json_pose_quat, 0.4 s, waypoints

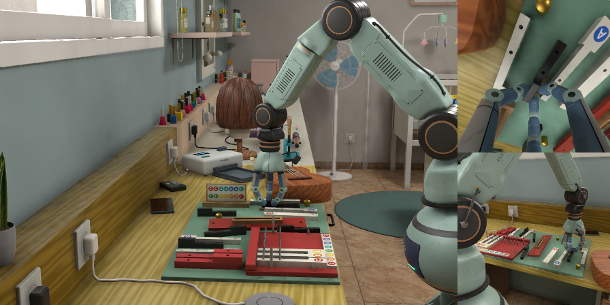R 398 -222 38, 1 0 -100, 4 100 0, 18, tips 0 -17 147, 15 8 145, -14 9 147. Base. Camera 371 1483 521, 8 -98 -20, -100 -8 -1
{"arm": {"position": [0.398, -0.222, 0.038], "rotation": [0.005, 0.020, 1.000, 0.000], "gripper": 0.018, "thumb": [0.000, -0.017, 0.147], "index": [0.015, 0.008, 0.145], "middle": [-0.014, 0.009, 0.147]}, "base": [0.000, 0.000, 0.000]}

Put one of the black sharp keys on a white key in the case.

{"arm": {"position": [0.391, -0.179, 0.094], "rotation": [0.002, 0.171, 0.985, 0.001], "gripper": 0.003, "thumb": [0.000, -0.013, 0.145], "index": [0.014, 0.005, 0.145], "middle": [-0.013, 0.006, 0.146]}}
